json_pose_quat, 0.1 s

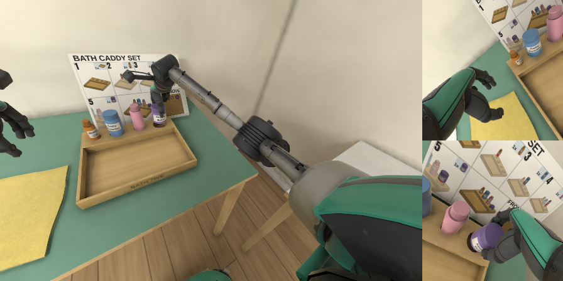R 726 -153 103, 0 1 -100, 100 -1 0, 51, tips 15 12 124, 24 78 125, 6 77 125, -10 42 56, -22 42 51. L 592 194 159, 1 0 -100, -100 0 -1, 52, tips 15 -13 125, 24 -80 126, 7 -80 126, -10 -40 66, -21 -40 59. Base. Head -31 31. Camera 171 -46 425, 61 -44 -66, -50 -86 11
{"right": {"position": [0.726, -0.153, 0.103], "rotation": [0.004, -0.711, -0.703, -0.003], "gripper": 0.051, "thumb": [0.015, 0.012, 0.124], "index": [0.024, 0.078, 0.125], "middle": [0.006, 0.077, 0.125], "ring": [-0.010, 0.042, 0.056], "little": [-0.022, 0.042, 0.051]}, "left": {"position": [0.592, 0.194, 0.159], "rotation": [0.002, -0.707, 0.707, -0.002], "gripper": 0.052, "thumb": [0.015, -0.013, 0.125], "index": [0.024, -0.080, 0.126], "middle": [0.007, -0.080, 0.126], "ring": [-0.010, -0.040, 0.066], "little": [-0.021, -0.040, 0.059]}, "base": [0.000, 0.000, 0.000], "head": [-0.536, 0.538]}

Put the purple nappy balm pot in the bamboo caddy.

{"right": {"rotation": [0.002, -0.711, -0.703, -0.004], "gripper": 0.036, "thumb": [0.017, 0.035, 0.121], "index": [0.023, 0.066, 0.124], "middle": [0.006, 0.066, 0.122], "ring": [-0.011, 0.042, 0.056], "little": [-0.021, 0.042, 0.051]}}
